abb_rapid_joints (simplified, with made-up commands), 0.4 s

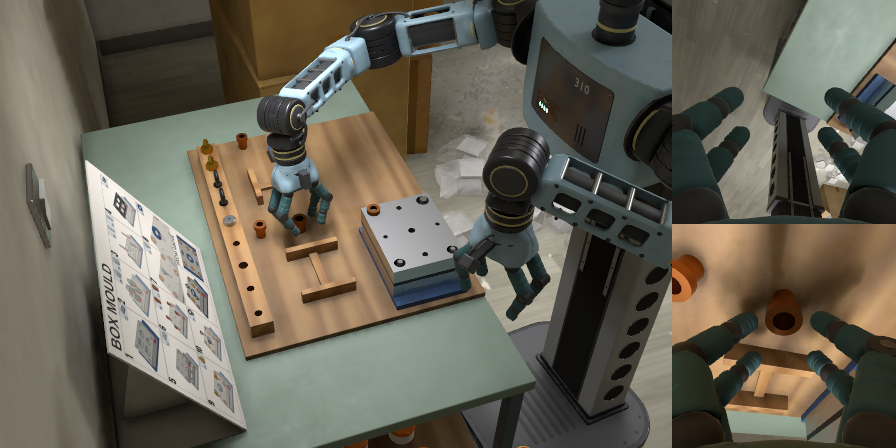R joints 72 36 -73 76 -95 86 27, 550 -168 52, -4 20 -98, -98 -18 0, 39, tips 18 -27 131, 19 28 131, -19 28 131, -19 -28 131. L joints 110 66 -89 111 -75 105 -20, 420 279 247, -1 0 -100, 39 -92 0, 61, tips 19 39 131, 19 -39 131, -19 -38 131, -19 38 131. Torso joints 725. Base. Camera 872 857 1037, -26 -68 -68, -92 38 -4
T_ROB_R: MoveAbsJ [71.8,36.4,-73.4,76.3,-94.9,86.3,27.2], v10, fine, tool0;
T_ROB_R: g_MoveTo 38.9;
T_ROB_R: Set_thumb [18.3,-27.3,130.8];
T_ROB_R: Set_index [18.6,27.8,130.8];
T_ROB_R: Set_middle [-18.6,27.7,130.9];
T_ROB_R: Set_ring [-18.6,-27.7,130.9];
T_ROB_L: MoveAbsJ [110.4,65.7,-89.1,110.8,-74.6,105.1,-19.9], v10, fine, tool0;
T_ROB_L: g_MoveTo 60.9;
T_ROB_L: Set_thumb [18.7,38.5,131.1];
T_ROB_L: Set_index [18.6,-38.5,130.8];
T_ROB_L: Set_middle [-18.6,-37.7,131.3];
T_ROB_L: Set_ring [-18.6,37.9,131.3];
Set_torso [725.2];
Set_base [0.0,0.0,0.0];

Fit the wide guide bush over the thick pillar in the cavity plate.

T_ROB_R: MoveAbsJ [71.6,36.5,-73.4,76.4,-95.0,86.1,27.1], v10, fine, tool0;
T_ROB_R: g_MoveTo 33.5;
T_ROB_R: Set_thumb [18.3,-26.3,130.8];
T_ROB_R: Set_index [18.6,25.8,130.8];
T_ROB_R: Set_middle [-18.6,25.7,131.0];
T_ROB_R: Set_ring [-18.6,-25.7,130.9];
T_ROB_L: g_MoveTo 61.3;
T_ROB_L: Set_ring [-18.6,38.0,131.3];
Set_base [0.0,-0.1,0.0];
